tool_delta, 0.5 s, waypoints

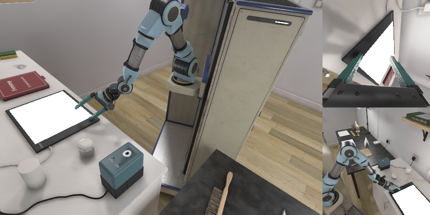R -318 608 719, -78 59 -20, -57 -81 -14, 79. Camera 671, 5 60 80, 100 -9 0

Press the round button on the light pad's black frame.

R500505497500500500501
